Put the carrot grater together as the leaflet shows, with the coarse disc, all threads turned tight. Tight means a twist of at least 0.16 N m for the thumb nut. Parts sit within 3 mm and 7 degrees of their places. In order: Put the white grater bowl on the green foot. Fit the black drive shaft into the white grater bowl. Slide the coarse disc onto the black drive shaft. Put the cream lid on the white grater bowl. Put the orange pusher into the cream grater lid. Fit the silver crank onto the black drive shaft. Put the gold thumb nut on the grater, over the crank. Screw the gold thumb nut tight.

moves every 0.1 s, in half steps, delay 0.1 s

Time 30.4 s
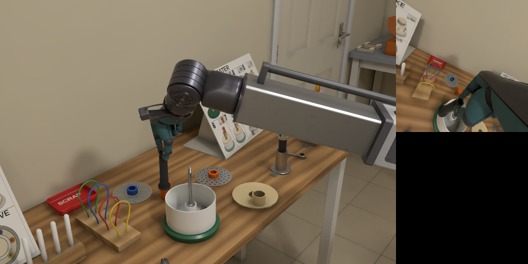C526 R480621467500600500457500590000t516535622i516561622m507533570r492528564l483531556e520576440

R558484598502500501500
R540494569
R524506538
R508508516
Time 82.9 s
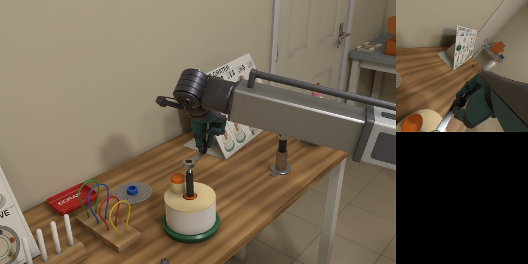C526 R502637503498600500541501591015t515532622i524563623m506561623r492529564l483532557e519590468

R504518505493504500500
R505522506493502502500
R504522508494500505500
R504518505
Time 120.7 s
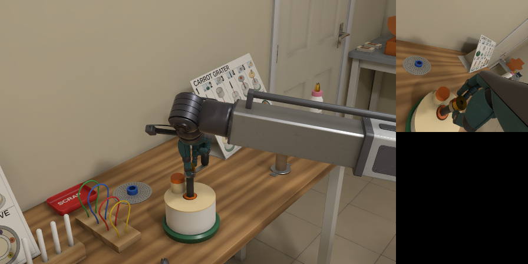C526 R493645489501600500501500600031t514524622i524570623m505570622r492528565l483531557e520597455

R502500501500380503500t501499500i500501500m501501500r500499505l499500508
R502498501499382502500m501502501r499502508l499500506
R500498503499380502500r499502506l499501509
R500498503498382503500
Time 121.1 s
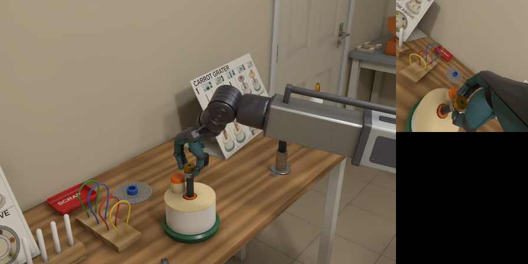C526 R492645488502600500422502563033t514523622i524571623m506571622r492528571l482531562e539597465

R502498504498382503500r500502504l500502506
R501498506499380502500i499501500r500501503l500501503
R499498504499380502500r500501503l500501502
R499498502496388502500l500500502
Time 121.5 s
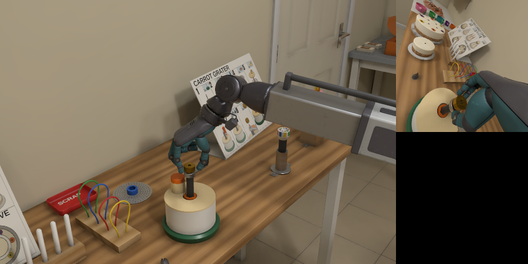C526 R492645488501600501402501480033t515523622i524571623m506572623r492531577l482532569e540597485

R500498503496428502500
hold
R502498501498496499500
hold
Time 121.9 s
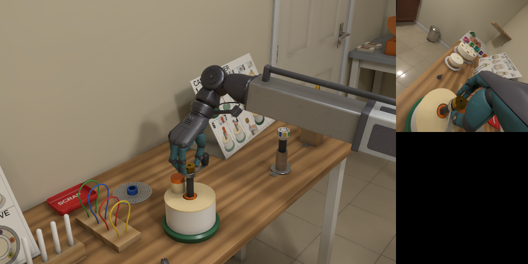C526 R492645488499600501427500432034t515523622i523572623m506572623r492531578l482532570e532597497

Rt500502500m500499500
R500500503t500505500i500497500m500495500
hold
R502500501500502500500t500504500i500497500m500495500
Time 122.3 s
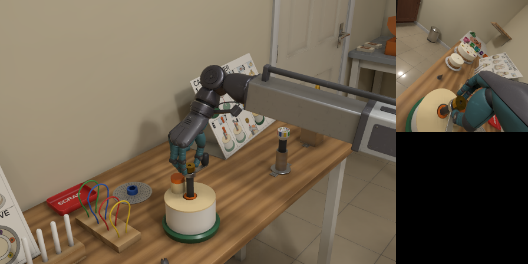C526 R492645488500600500427500432029t515526622i523570623m506569623r492531579l482532571e532597497

Rt500499500i500497500m500496500
R502500501500502500500i500497500m500500499
Ri500497501m500501500
R500500503500502500500t501502499i500501500m500498499
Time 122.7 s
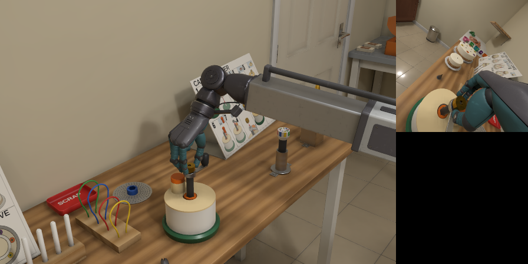C526 R492645488500600500426500433027t514525622i523567623m506567623r492531579l482532571e532597497

R500500503500510500500t502515496i500495499m500491498r500499497l501500498
R500500503500544500500t503527490i499488497m499485495r500499496l502499496
R502500501500582500500t504534484i498483494m499481492r500499496
R502500501500606500500t504532485i498485495m499483492r500499496l502499496
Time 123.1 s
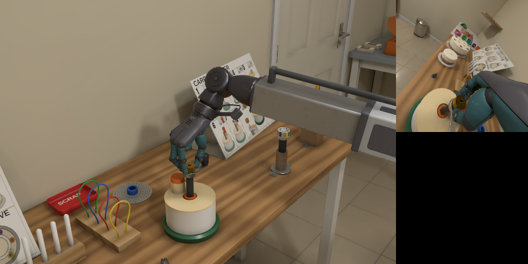C526 R492645488501600500412501452021t515529621i524565623m506565623r492531576l483531568e535597494

R502500501499616502500t505532486i497485495r500499496l502499496
R502500501500618503500t505531487m499483493r500499496l501499496
R500500500502618501500t505529487i497486496r500499496l501499496
R499500502502618501500t505527489m500485494r500499496
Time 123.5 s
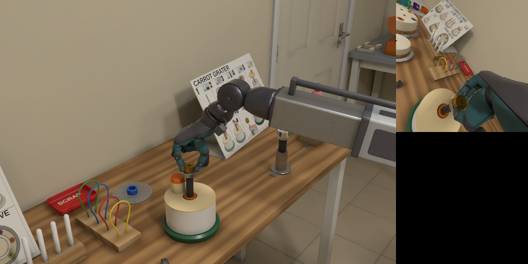C526 R493645488501600499407501536021t514529621i523566622m505565623r492529572l484530562e543597475

R500500503502620501500t504525490i499487497r500499496l500500498
R500500503501620498500t504523491i499488497m500487495r500499496l500501498
R499500504501620498500t503522492i499489497m500487495r500499496
R499500504501620498500t503520492m500488495r500500496l500501499
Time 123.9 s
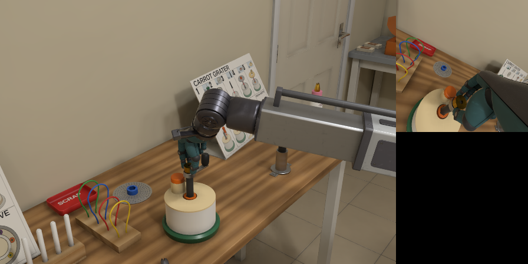C526 R493645488500600499470501595021t515529621i524566623m506565623r492528568l483530559e531597458

R500500503501620498500t503520493i498491498l500501499
R500500503501620498500m500489496l500501499
R500498503500612497500t503523492i498490498m500487495r500500497
R499498504500570497500t503523491i498489497
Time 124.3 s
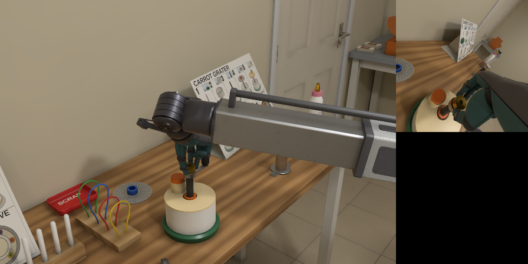C526 R492645488499600500555500584022t515528622i524566623m506565623r492528565l483531557e508597456

Rm499487495r500501498
Rt505522492i498491498m499487495
hold
Rt504516495i499493499m500491497
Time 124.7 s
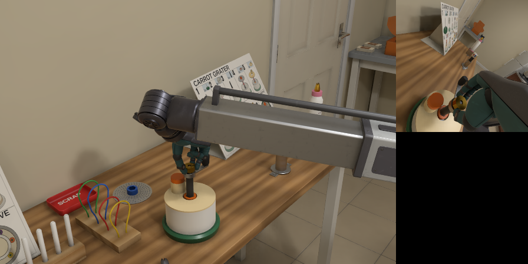C526 R492645488500600500571500571022t514529622i523565623m506565623r492529564l483531556e500597460

Rt501506499i500497500m500497499r500499500
R502500504500498500500t499500500i500500499m500501500
Rt499500500
R502500501500490500500t500500499i500501500m500501500
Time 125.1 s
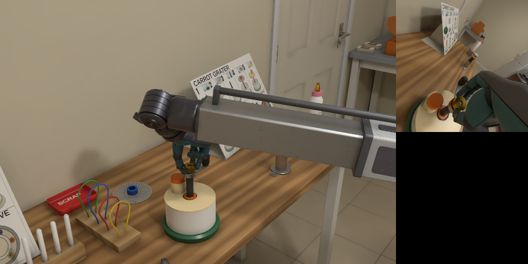C526 R493645488500600500570500571025t513526622i524566623m506566623r493528564l483531557e500597460

R500500503500454500500t500500499i500502500m500501500r500501500
R500500503500416500500t500498499i500503500m500503499
R502500501500394500500t500497500i500503500m500504500
R502500501500384500500
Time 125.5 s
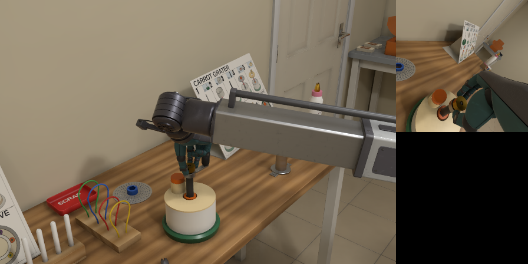C526 R492645488500600500534500594029t513524621i524568622m506568623r493529565l483531557e508597456

R502498501500380500500m500503500r499500504l499501504
R502498501500380503500t501500500i500501500r499501507l500500508
R502498501500380503500i500502500r499500505l500500510
R502498501500382503500r500501503l500500506
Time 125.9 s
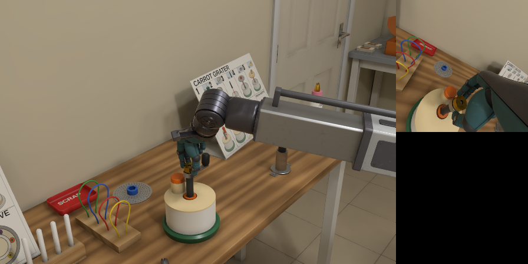C526 R492645488501600500447501585033t514523622i524570623m506572623r492529570l482531562e531597458

R500500503499382502500r500501503l500501504
R499500504499380502500r500501503
R501498506498382503500r499501503l500501502
R502498504498380503500r499501503l500501502
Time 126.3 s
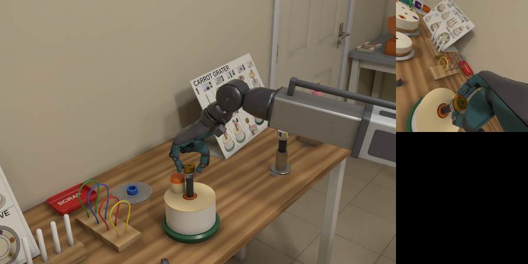C526 R492645488502600501401502513034t514523621i524572623m506572623r492531575l482532567e542597475

R500498503497380500500
R500498503497388500500r500500502l500500502
R499496504496428502500
R500498503497474500500
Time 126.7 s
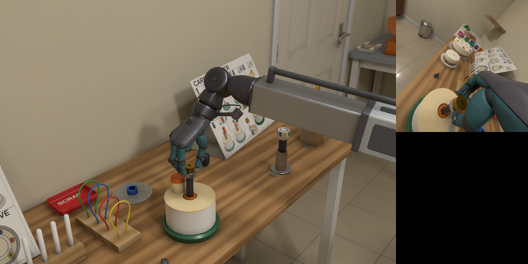C526 R492645488500600501423501436034t514523621i524572623m506572623r491531578l481532569e534597495

Rl501500501
hold
Rt501501500m500499500
Rt501504500i500497500m500495500l500500501
hold
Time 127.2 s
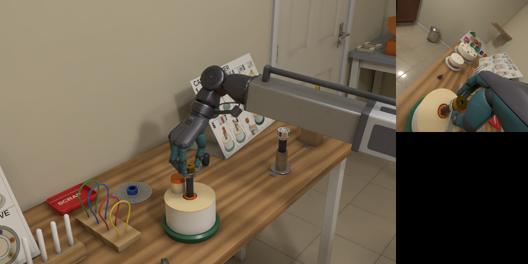C526 R492645488500600500426500432033t515524621i524572623m506572623r491531578l482532570e532597497

R500500503500502500500t500504500i500497500m500495500
Rt500503500i500497500m500496500
Rt500498500i500497500m500499500
R502500501500502500500i500497500
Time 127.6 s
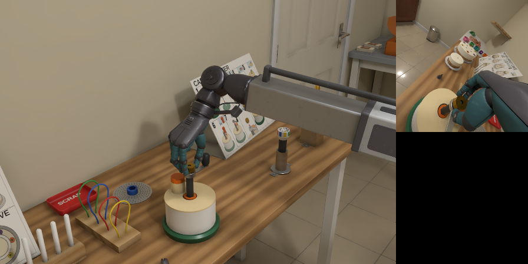C526 R492645488500600500426500433025t515527622i524568623m506567623r491531579l482532570e532597497

Rt500506499i500499500m500496499r500500499
R500500503500508500500t502521494i499492498m500489496r500499496l501500497
R500500503500544500500t504532487i498486496m499483493l502499496
R502500501500584500500t504533485i498484495m499482492r500499496
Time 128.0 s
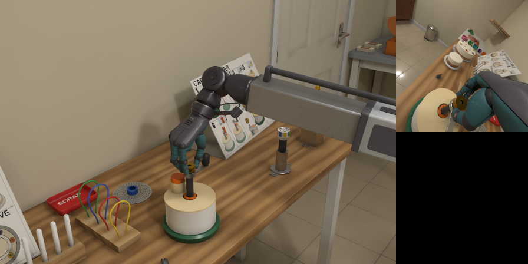C526 R492645488500600500421501439022t515528621i524566623m507565623r491531577l482532569e533597497

R502500501499608502500t503525490i498488497m499486494r500499496l502500496
R500500503499616502500t503525490r500499496l501499496
R500500503500618500500t504527488i498487496m499485493r500499496l501499496
R499500502502618501500t504528488m500484493r500499496l501499496
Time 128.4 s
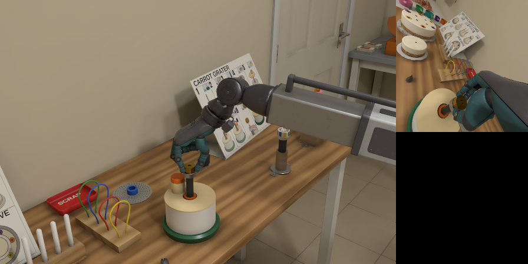C526 R492645488501600499403501525021t515529621i524565623m506565623r492529572l483530563e542597475

R499500502502620501500t503525489i498487496m500485494r500499496l501500497
R500500503503620500500t503525490i498489497m500486494r500499496l501500497
R500500503501620498500t503524490m499486494r500499496
R500500503501620498500r500500496l500501498
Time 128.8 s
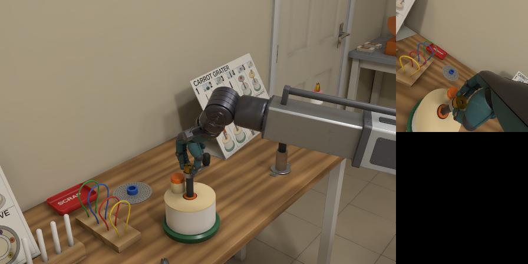C526 R492645488500600499459501591021t515529621i524565622m507565623r492528568l484530558e531597458

R500498503501620498500t503523491m499487495
R500498503501620498500
R500500503500620497500i498490497r500500497
R502498504500612497500
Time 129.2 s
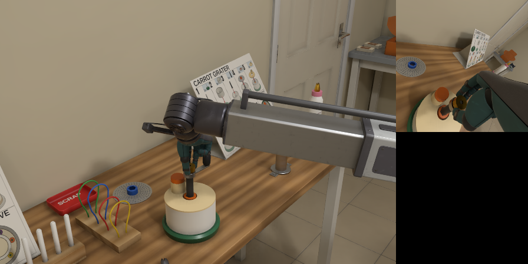C526 R492645488499600500535501593021t515529621i524565622m506565623r492528566l483531557e514597455

R502498504500570497500t502522491
R502498504500526497500t502523491r500501498
Rt503525490i498489497m500486494
Rt503526489
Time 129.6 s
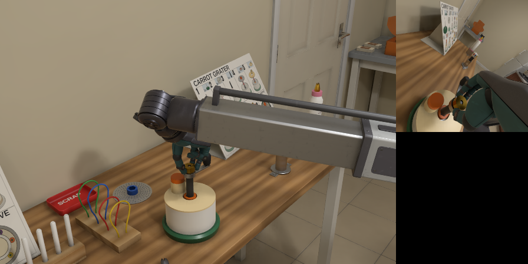C526 R492645488500600501571500570021t515529621i524565622m506565623r492529565l483531557e500597460

Rt502520493i499491498m500489496
R502498504498498499500t501507498i500497500m499496499r500500499
Rt500499500i500501500m499500500r500499500l501500500
R500498503500496500500m500501500l500499500
R500500503500488500500i500501500l499500500
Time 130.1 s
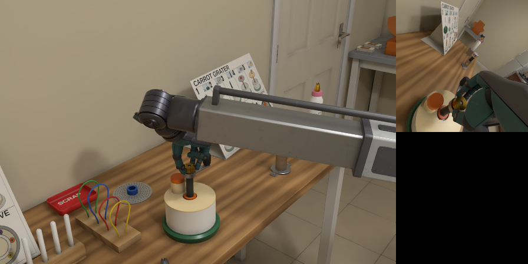C526 R492645488500600500570500571025t515526622i524566622m506566623r492528565l483531556e500597460

R502500501500454500500t500500499i500501500m500501500l500501500
R502500501500418500500t500498500i500503500m500503500r500501500l500501500
R502500501500394500500t500497500m500504500
R500500503500384500500t500498500i500501500
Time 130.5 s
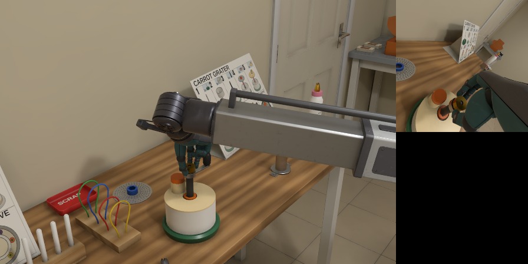C526 R492645488500600500534500594029t515525622i524568622m506568623r492528565l483531556e508597456

R502498501502382501500t500498500i500501500m500502500r500500503l500499504
R502498501500380503500t500499500i500501500r499501507l500500509
R502498501499380502500i500502501m500501500r499501505l500500506
R500500503499382502500r499500503l500501508
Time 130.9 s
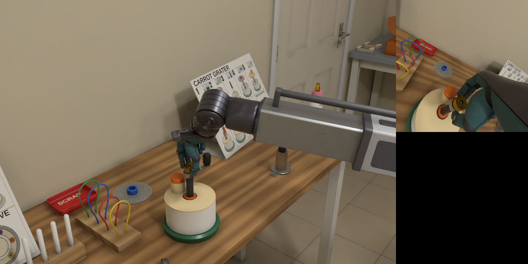C526 R492645488501600499448501585033t515523622i524570622m506571623r492529570l483531562e531597458

R500500503500382503500t500501500i500501500r500501503l500501505
R502498504500380503500i500501500r500501503
R502498504499380502500r500501503
R500498503497380500500r500501503l500501502
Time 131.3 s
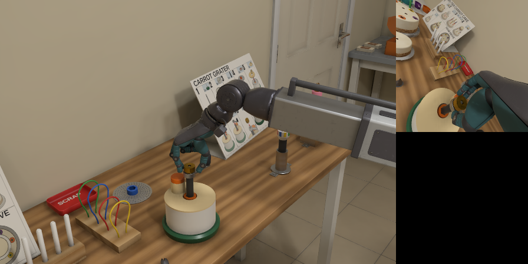C526 R493645488502600501401501513033t515523622i524571623m506572623r492531575l482532567e542597475

R499498504496380502500l500501502
R499498504496388502500l500500503
R499498504497430500500
R500498503497474500500
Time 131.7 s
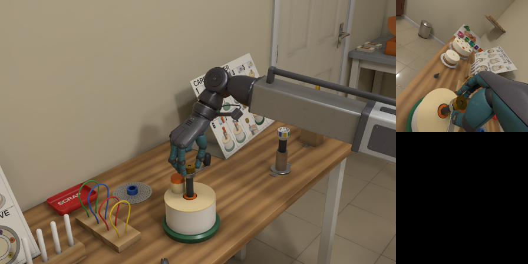C526 R492645488500600501423501436033t515524622i524572623m506572623r492531578l482532570e534597495

hold
hold
Rt500501501i500497500m500497500
Rt500504501i500494500m500494500
R500500503500502500500t500505500i500494500
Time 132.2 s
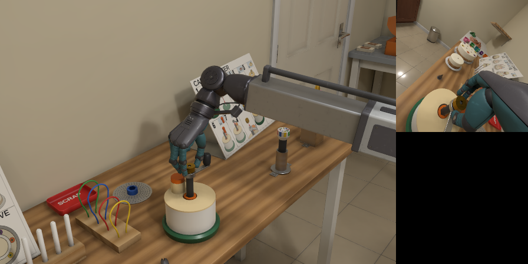C526 R492645488500600500426500432032t515524622i524571623m506571623r492531578l482532570e532597497

Rt500506500i500495500m500495500
R502498501500502500500t501507498i499496499m500497499
Rt502519493i498490497m500491496r500499496l501500497
R500500503500502500500t503528488i498486496m499486494l502499496
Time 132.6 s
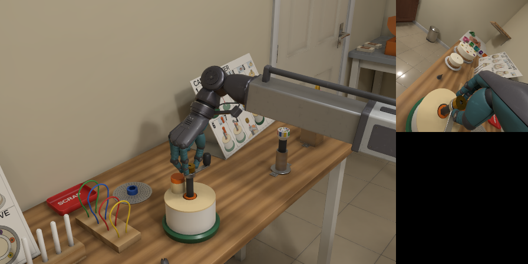C526 R492645488500600500426500433024t515527623i524566623m506566623r492531578l482532570e532597497

R500498503500510500500t503524490i498487497m499488495r500499496
R499498502500544500500t503526490i498486497m500487495r500499496l502499496
R499500502500582500500t503525490r500499496l501499496
R500500503500606500500t503524490i498487496m500489495r500499496l501499496
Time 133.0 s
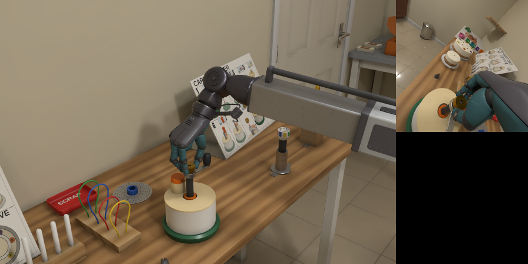C526 R492645488501600500412501452021t515529622i524565623m506565623r492530573l483531564e538597491

R500500503500616500500t503521492i498489497m499490496r500499496l501500496
R500500503502618501500t502518494i498491498m499492497r500499496
R500500503502618501500t502517494i498492498r500499496l500500498
R499500502502620501500m500493497r500499496l500500498
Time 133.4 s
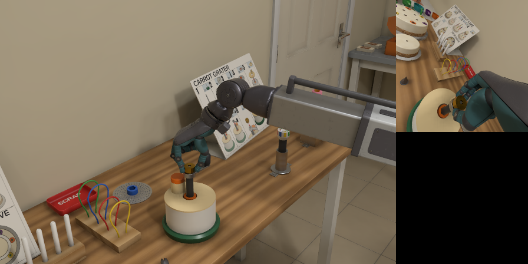C526 R492645488501600499403501525022t515528622i525565623m506565623r492529569l484530560e542597475

R499500502503620500500t502516495r500500496
R500500503503620500500m500492497l500501499
R499500504501620498500t503520493i498489497m500490496r500500497l500501499
R501500506501620498500t503521492
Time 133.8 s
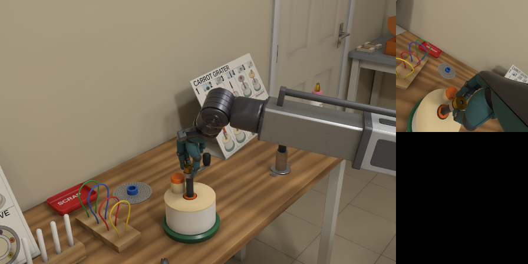C526 R492645488500600499469501595022t514528622i524565623m506565622r492529565l483530557e526597456

R502500504501620498500t504522492m500489496r499500498
R500500503500620497500t504523491i498489497
R500498503500612497500t504524491i498488497
R500498503500570497500m499489496
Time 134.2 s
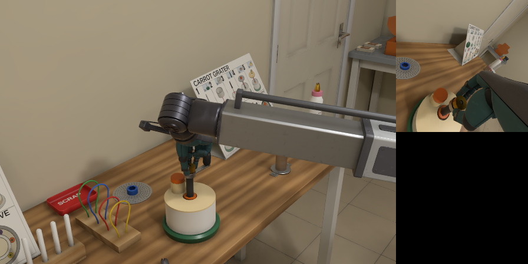C526 R492645488499600500546501589022t515528622i524565623m507565622r492528564l483531556e508597457

R502498504500526497500
Rt505523491
hold
Rt503517494i498492498m500493497
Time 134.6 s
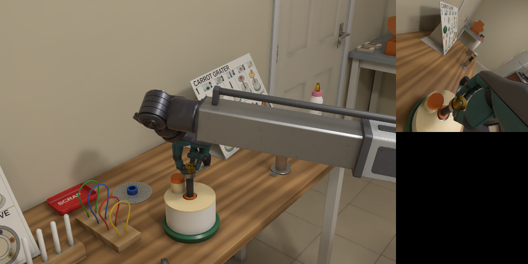C526 R492645488500600500571500570021t515528622i524564623m506565622r492528564l483531556e500597460

R500498503500498500500t501506498i499497499m500498499
Rt499500500i500501500m500501500r501500500
R499498502500496500500t499500500r501500500
R499500502500488500500t500499500i500501500m500501500r499500500
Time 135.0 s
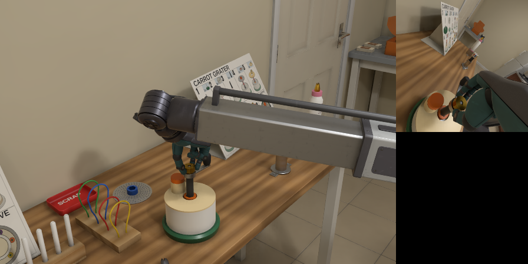C526 R492645488500600500570500571024t515527622i524566623m506566623r492528564l483531556e500597460

R500500503498452499500i500501500m500501500r499500500
R502500501498410499500t500497500i500503500m500503500
R502500501500388500500t500496500i500504500m500504500
R502500501502384501500i500503500
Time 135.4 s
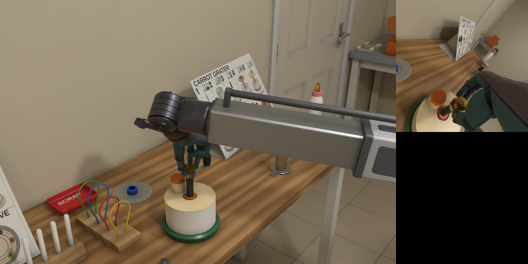C526 R492645488501600499541500591028t514525622i524567623m506568623r492528565l483531557e508597456

R502500501500382503500t500499500i500502500r500500504l500500506
R503498500499380502500t501500500r500502509l500500505
R504498501500380503500t501501500i500501500l500501509
R502498501500382503500r500501505l500501504
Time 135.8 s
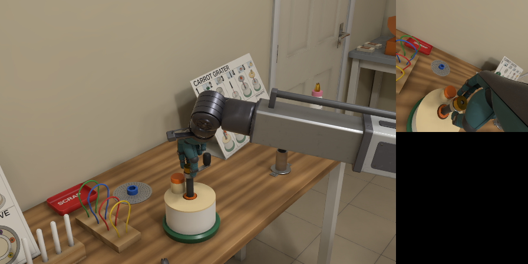C526 R492646488502600499454501589034t514522622i524571623m506571623r492529569l482531561e531598459

R502498504499382502500i500501500r499501505l500501507
R502498504499382502500r500501503
R502498504498380503500r500501503
R501498506498388503500l500501502
